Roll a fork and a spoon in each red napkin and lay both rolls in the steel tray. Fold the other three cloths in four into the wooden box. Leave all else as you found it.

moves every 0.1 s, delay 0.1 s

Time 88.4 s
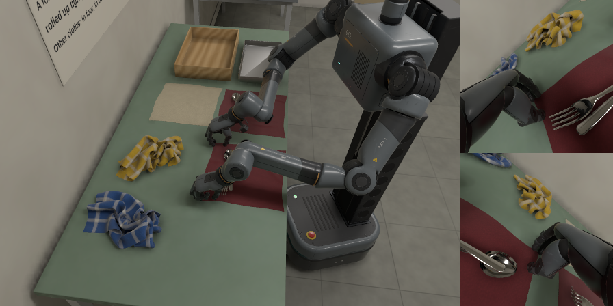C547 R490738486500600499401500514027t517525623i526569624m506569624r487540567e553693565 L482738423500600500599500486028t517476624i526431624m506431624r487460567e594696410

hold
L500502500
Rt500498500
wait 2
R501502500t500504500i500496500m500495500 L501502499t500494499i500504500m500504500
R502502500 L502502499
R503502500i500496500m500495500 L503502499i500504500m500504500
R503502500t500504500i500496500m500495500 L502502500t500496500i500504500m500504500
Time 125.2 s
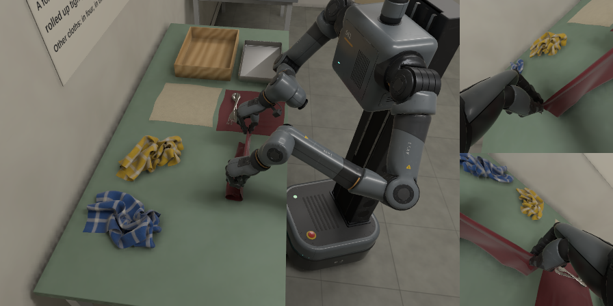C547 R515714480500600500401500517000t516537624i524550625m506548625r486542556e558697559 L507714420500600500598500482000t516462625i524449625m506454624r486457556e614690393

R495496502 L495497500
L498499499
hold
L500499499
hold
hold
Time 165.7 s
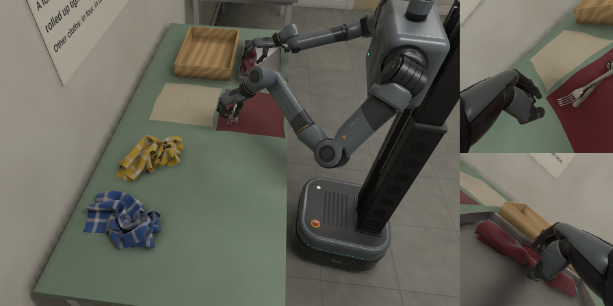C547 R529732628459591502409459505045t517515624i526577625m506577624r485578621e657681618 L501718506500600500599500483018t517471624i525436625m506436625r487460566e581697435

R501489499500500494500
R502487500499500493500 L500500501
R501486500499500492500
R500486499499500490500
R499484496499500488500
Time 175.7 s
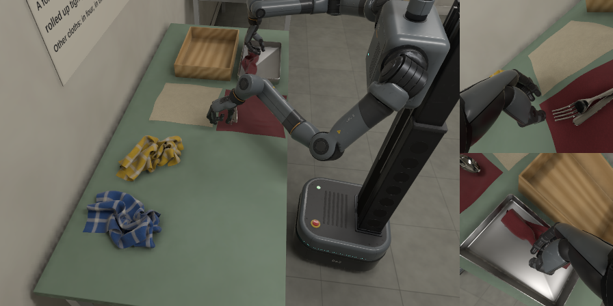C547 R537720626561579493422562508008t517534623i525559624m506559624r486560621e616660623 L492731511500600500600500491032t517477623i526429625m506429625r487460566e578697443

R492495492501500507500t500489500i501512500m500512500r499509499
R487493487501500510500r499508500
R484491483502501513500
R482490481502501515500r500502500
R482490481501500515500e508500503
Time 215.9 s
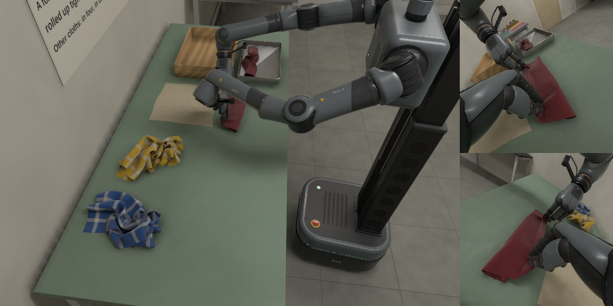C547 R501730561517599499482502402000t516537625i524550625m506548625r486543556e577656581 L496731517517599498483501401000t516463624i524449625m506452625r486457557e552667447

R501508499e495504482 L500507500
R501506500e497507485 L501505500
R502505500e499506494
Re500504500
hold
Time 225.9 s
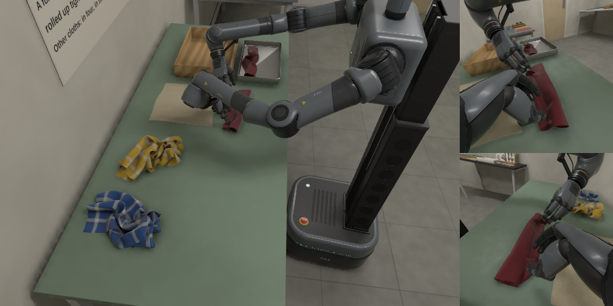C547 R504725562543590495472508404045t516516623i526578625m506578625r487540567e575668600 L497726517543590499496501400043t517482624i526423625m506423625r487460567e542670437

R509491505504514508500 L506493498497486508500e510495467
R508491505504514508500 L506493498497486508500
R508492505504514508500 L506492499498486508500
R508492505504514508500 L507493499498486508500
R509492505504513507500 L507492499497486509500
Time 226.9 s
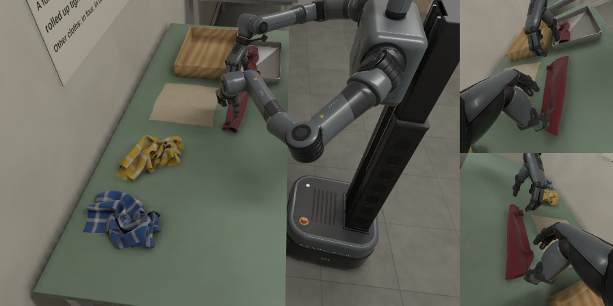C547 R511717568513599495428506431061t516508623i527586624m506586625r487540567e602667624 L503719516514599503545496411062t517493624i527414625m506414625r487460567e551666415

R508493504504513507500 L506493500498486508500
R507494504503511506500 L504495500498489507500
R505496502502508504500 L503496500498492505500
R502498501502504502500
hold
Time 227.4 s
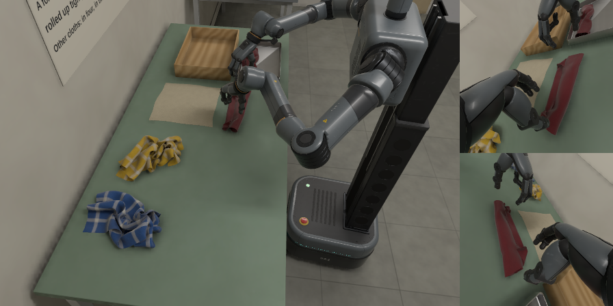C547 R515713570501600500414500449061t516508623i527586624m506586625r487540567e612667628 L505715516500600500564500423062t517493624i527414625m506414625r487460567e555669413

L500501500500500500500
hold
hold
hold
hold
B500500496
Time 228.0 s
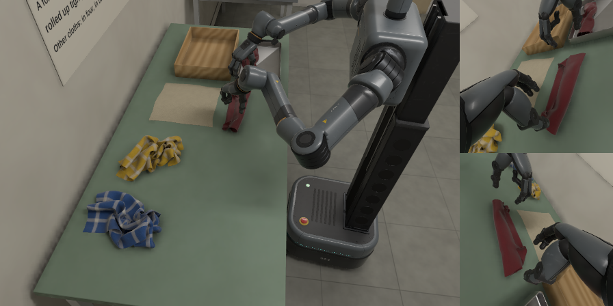C547 R515713570500600501414501449061t516508623i527586624m506586625r487540567e612667628 L505716516500600500565500424062t517493624i527414625m506414625r487460567e555669413

B500500485
B500500468
R501500502 B500500451
L501499503 B500500439
R502500502 B500500432
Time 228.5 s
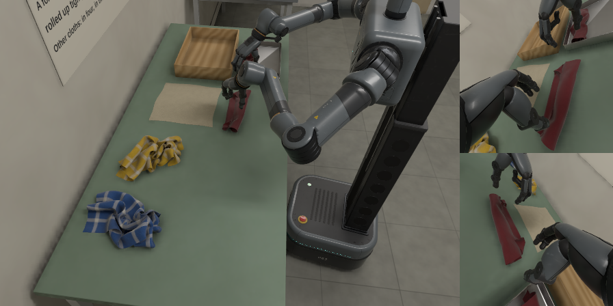C547 R522713583500600501409501459061t516508623i527586624m506586625r487540567e628667630 L507716530500600500556500417062t517493624i527414625m506414625r487460567e544669425

R501500501 B500500430
B500500433
B500500440
B500500450
B500500464
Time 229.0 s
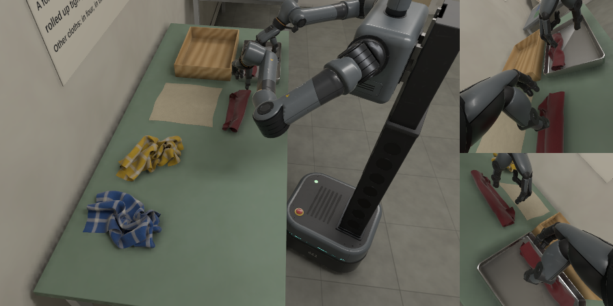C547 R543713607500600501402500480061t516508623i527586624m506586625r487540567e654667630 L516715559500600500536500407062t517493624i527414625m506414625r487460567e529669446

R499500499 L499500499 B500500481
L499500498
R498499498
hold
L500500500
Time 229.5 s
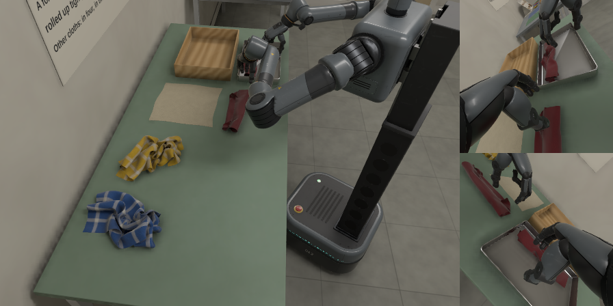C547 R550713613500600501401500487061t516508623i527586624m506586625r487540567e662667628 L520715567500600500530500404062t517493624i527414625m506414625r487460567e525669453

hold
hold
hold
R498500506500501500500 L500500504500496500500
R495501513500502500500 L500500508500492500500
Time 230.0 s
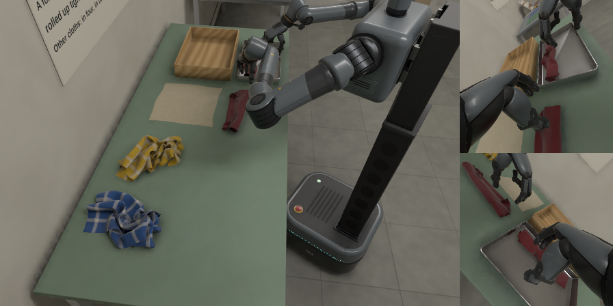C547 R549713613500600501401501487061t516508623i527586624m506586625r487540567e662667628 L520715567500600500531500405062t517493624i527414625m506414625r487460567e526670454

R493502521500503500500 L501500514500488500500
R491503527500504500500 L501501518500484500500
R490503529500504500500 L500501519500482500500
R490502529500504501500 L500501519500482500500
R490502529500504501500 L501501518501482500500
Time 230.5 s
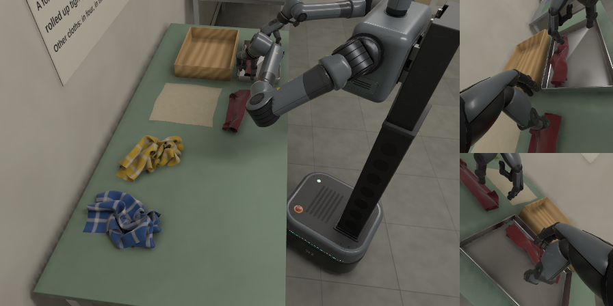C547 R545714626501600501400501493061t516508623i527586624m506586625r487540567e658667629 L520716576500600500555500417062t517493624i527414625m506414625r487460567e527677466

R490502529500504500500 L501501518501482501500
R490502529500505500500 L501500519500482501500
R490502529500505500500 L501500519500482500500
R490503529500504500500 L500501519500483500500
R490502529500504501500 L500502518500483500500
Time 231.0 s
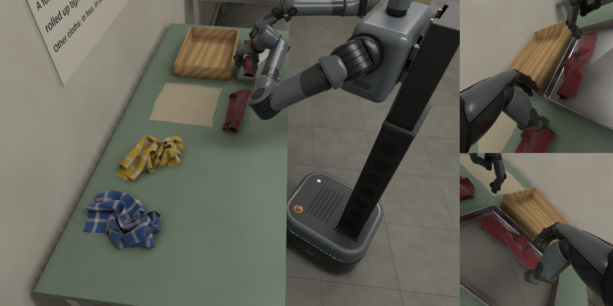C547 R539716642501600500400501502061t516508623i527586624m506586625r487540567e650667629 L520716586500600500580500440062t517493624i527414625m506414625r487460567e531682482

R490503528500504501500 L501501518500482500500e508500532
R490503527501504500500 L501501518500482500500
R491505523501504500500 L503503516500484501500
R491506519500503500500 L505507514500486501500
R492508516500503500500 L506508512500487500500
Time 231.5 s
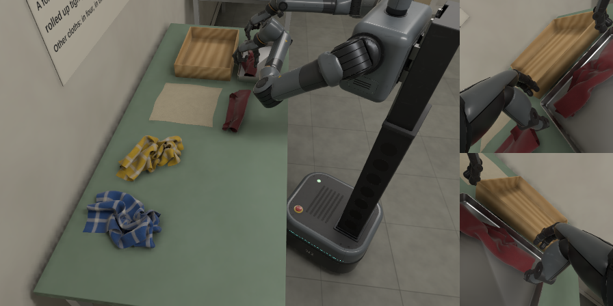C547 R534718656500600500400500509061t516508623i527586624m506586625r487540567e641666628 L521718595500600500595500468062t517493624i527414625m506414625r487460567e536682498

R493509512 L506509510500488500500
R494508509501502500500 L505508508500490500500
R496505506 L504506506500493500500
R498502503 L502503503
R499500501
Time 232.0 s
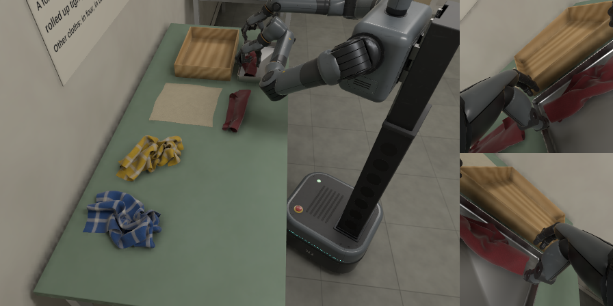C547 R531722662501600500401501512061t516508623i527586624m506586625r487540567e637667626 L523722600500600500599500485062t517493624i527414625m506414625r487460567e541683505

hold
hold
R500502500t500503500i500497500m500497500 L500502500t500499500i500502500m500503500
R501505500t501506500m500498500 L500505500500499500500i500501500m500501500
R501509499t501512500i500495500m500496500r500500498 L501509500t500491500i500504500m500505500r500500498
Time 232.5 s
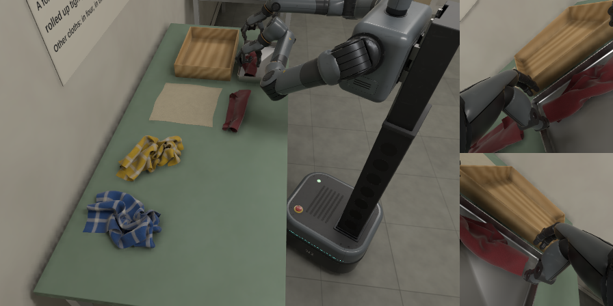C547 R530722662500600500401500512060t516509623i527585624m506585625r487540567e636667626 L523722600500600500599500486061t517492624i527414625m506415625r487460567e541683506

R501511499t500500501i500499500m500499500r500500501 L501511500t500497500i500502500m500502500r500501500
R500512498t500497500r500500501 L501512500t500494500i500504500m500504500r500500499
R500512498r500500501 L500511500t500502500i500501500m500499500r500500501
R501512498 L500511499
R501511499 L501512499i500499500
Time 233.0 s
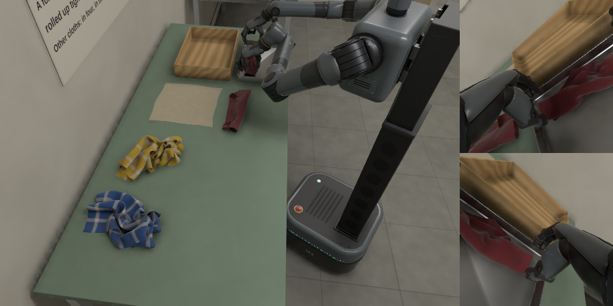C547 R531728661501600500401501512054t517512623i527582624m506583625r487540567e636670625 L523728600500600500599500487052t517487624i527419625m506418625r487460566e543685505

R500511499 L501512500
R500511499 L501512500e499501499
R501511498 L500512499
R501514498500500500500 L500513499
R500516498 L499516500
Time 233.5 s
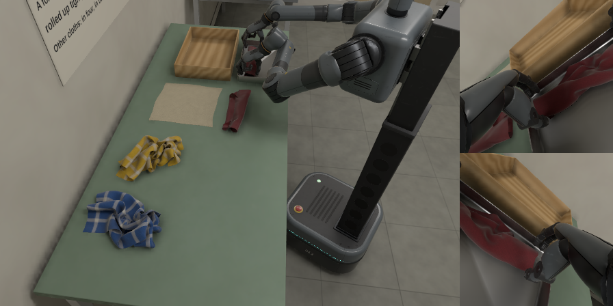C547 R531732661499600501401499512055t517511623i527582624m506583624r487540567e636671624 L524733600499600501599501486055t517489624i527418625m506417624r487460567e543686505

R500517499 L499517500m500502501
R498517498m500499501 L496515500m500501501
hold
Lm500499500
Rm500502502 L497502501m500498500
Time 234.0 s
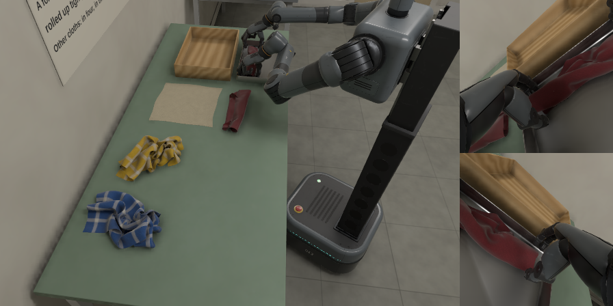C547 R530733661496600502401495513054t517511623i527582624m506581624r487540567e637673624 L525737599499600500599501486054t517489624i527418625m506420625r487460567e544687505

Lm500497500
Rt500504500i500496500m500498501 Lt500497500i500504500m500504500
Rt500505500i500495500m500496500 Lt500496500i500505500m500505500
Rt500505500i500495500 Li500505500m500505500
Rt500504500i500495500m500496501 Lt500496500i499505500m500506500
R503517498t500504500i500495500 Lt500496500i499505500m500506500
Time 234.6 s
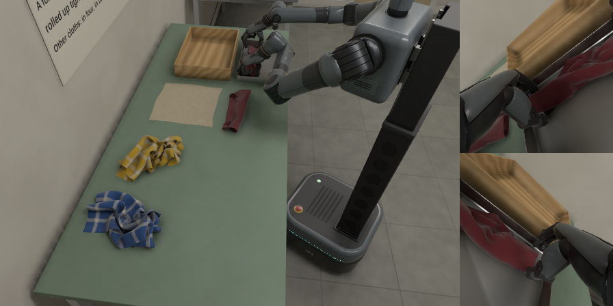C547 R530733661495600502401495513046t517516623i526578624m506579623r487540567e636673624 L524737599500600500599500487047t517487624i526422625m506424625r487460567e544687505

Ri500495500 L499502502t500496500i499506500m500506500
R503517498t500504500i500496500m500497501 Lt500495500i499506500m500506500
Ri500496500 Lt500495500i499506500m500506500
Rt500503500i500496500m500496501 Lt500494500i499506500m500506500
Rt500503500i500496500 Lt500493500i499506500m500506500
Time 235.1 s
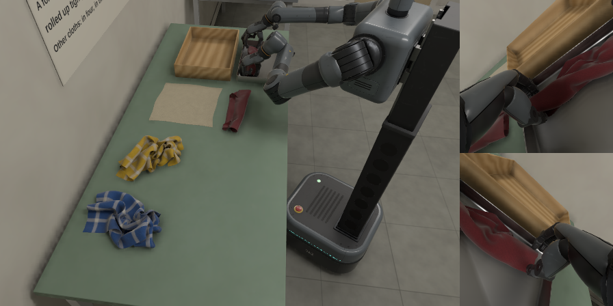C547 R530733661495600502401495512036t517521623i526570624m506578624r487540567e636673624 L524737599500600500599500487030t517480624i525432625m506434625r487460567e544687505

Rt500503500i500496500 Lt500493500i499507500m500506500
Rt500503500i500496500 Lt500493499i499507499m500506499
Rt500503500i500496500m500501500 Lt500493499i499507499m500506499
Rt500503500i500496500 Lt500494500i499506500m500505500
Rt500503500i500496500 Lt500495500m500504500
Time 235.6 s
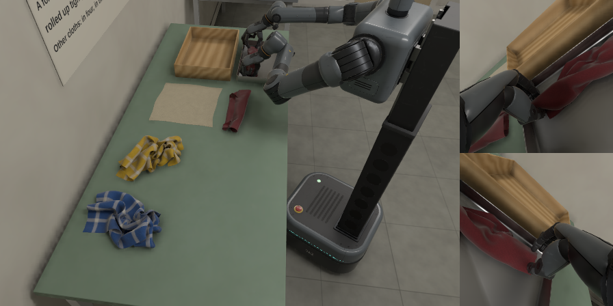C547 R530733661495600502401495512029t517525623i525564624m506579624r487540567e637673624 L524737599500600500599500487011t517470624i524442625m506444624r487460567e544687505

Rt500503500i500496500m500501501 Lt500495500i499506500m500505500
Rt499503500i500495500m500501501 L498502502t500494500i499507500m500505500
Rt499503500i500495500 Lt500494500i499507499m500505500
Rt500503500i500495500m500501501 Lt500493500m500504500
Rt500503500i500495500m500501501 Lt501492500
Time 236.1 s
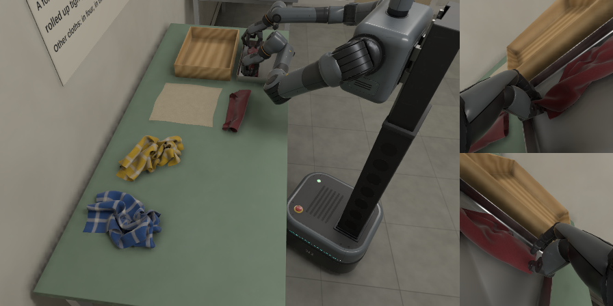C547 R530733661495600502401495512022t517530623i524557625m506580623r487540567e637673624 L525737599500600500599500487000t516465625i524449625m506451625r487460567e544687505

Rt500503500i500495500 Lt501494498i500503499m500501499
Rt500503500i499494500m500501501 Lt501490497i499506498m500504498r500500499
Rt500504500i499494499 Lt502486495i499509497m500506497r500500497
Lt502488497i499508497m500505498
Rt500504500 Lt501490498i499506498m500504499r500500497
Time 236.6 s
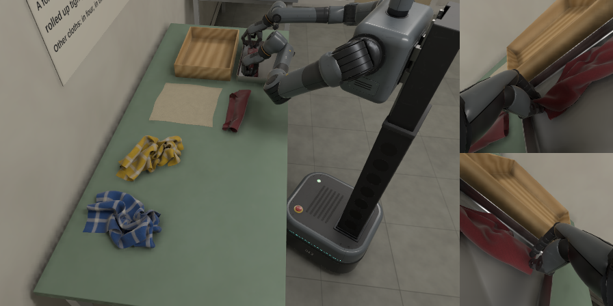C547 R530733661495600502401495512013t517535623i524549624m506581623r487540567e637673624 L525737599500600500599500487000t516464625i524449625m506452625r487460565e544687505

Rt500504500 Lr500500497
Rt500504500 Lt502489497m500503498
Rt500505500 Lt502488497i499506498m500504498r500499498
Rt500506499 Lr500499498
Rt500507499 L498503502t501489497m500504498
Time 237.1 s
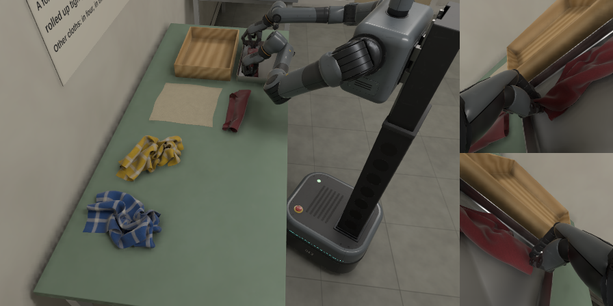C547 R530733661495600502401495512011t516538624i524549625m506581623r487540567e637673624 L525737599500600500599500487000t516464625i524449625m506452625r487459561e544687505

Rt501507499 Lt502488497r500499499
Lt502487496i499507497r500499499
Rt501504499m500500501 Lt502486495i499508497m500505497r500499498
Rt501508497i500494498m500498501r500500498 Lt502485495r500499498
Rt502512495i499492497m500496500r500500497 Lt502487496i499508497
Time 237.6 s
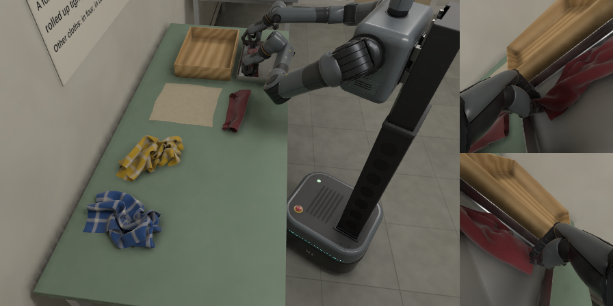C547 R530733661495600502401495512009t516540624i524551625m506581623r487540567e637673624 L525737599500600500599500487000t516463625i524449625m506452625r487458558e544687505

Rt502513496r500500497 Lr500500499
Rr500500497 Lt502486496r500500499
Rm500497501r500500497 Lt502485495i499509497m500505497
Rr500500497 Lt502484495m500506497
Rr500500497
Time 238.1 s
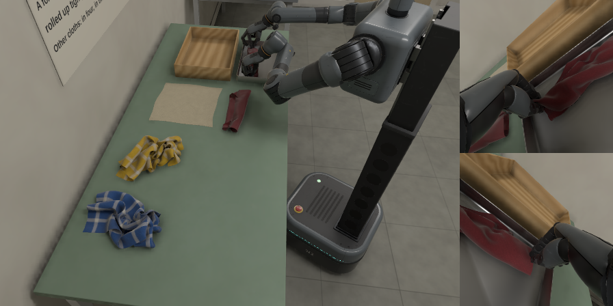C547 R530733661495600502401495512005t515543624i524551625m506579623r487540562e636673624 L525737599500600500599500487000t516463625i524449625m506452625r486457557e544687505

Rr500500497
Ri499491497r500501497
hold
hold
Ri499491497m500497501r500501499
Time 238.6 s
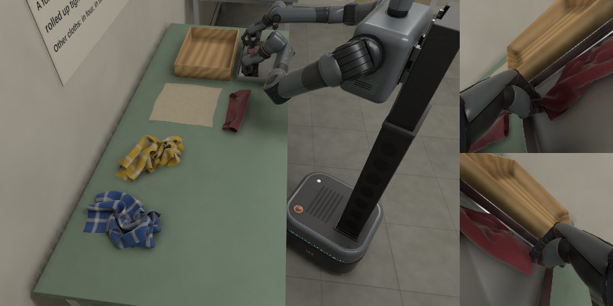C547 R530733661495600502401495512005t515543624i524551625m506579623r487542557e636673624 L525737599500600500599500487000t516463625i524449625m506453625r486457557e544687505

Rt503511496
Rr500501499
hold
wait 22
R503513498
R503509498t502504498i500497499m500498501r500500501
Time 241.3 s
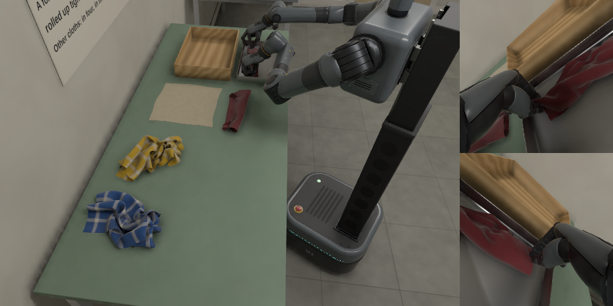C547 R530733661496600502401495512005t515543624i524551625m506579623r486543556e637673624 L524737599500600500599500487000t516463625i524449625m506453625r486457557e544687505

R503506498t502487501i501513501m500499501r500499505
R502503499t502475501i502524501m500502501r500498507
R500495500t501473500i502526499r500499505
R501495500m500504501r500499505
R501496500500500501500i501508499r500499504e504496503
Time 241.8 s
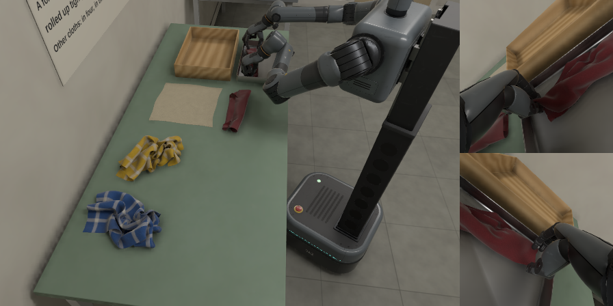C547 R532733660500600500401499512042t517519624i526575625m506579624r487541563e637672624 L524737600500600500599500487000t516463625i524449625m506453625r486457557e544687505

R501496500500500503500m500501500
R502496500500500504500r500500501
R502497500500500504500t500499500
R502498500500500503500
R502499499500500503500
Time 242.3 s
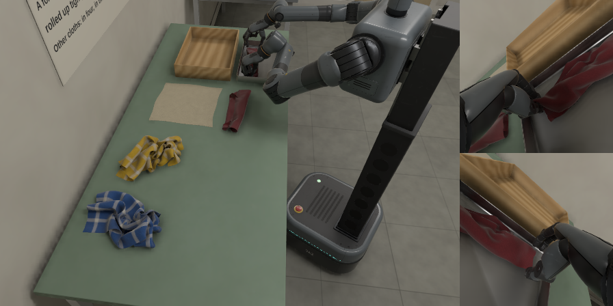C547 R532731660493600501401493512050t517514623i527580625m506581625r487540567e641672625 L524737600500600500599500487000t516463625i524449625m506453625r486457557e544687505

R501499499501500504500
R501499500501500504500
R502499500500500503500
R502499500500500503500
hold
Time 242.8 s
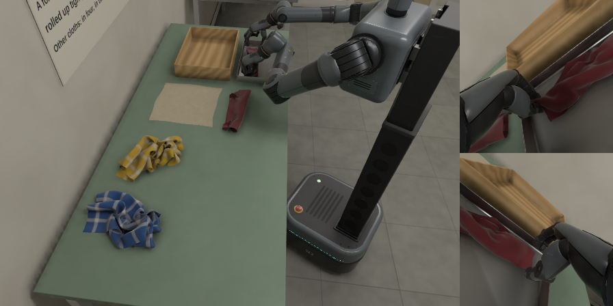C547 R533730660487599502402487512050t517514623i527580625m506581625r487540567e645673625 L524737600500600500599500487000t516463625i524449625m506453625r486457557e544687505

R500501500
hold
hold
hold
hold
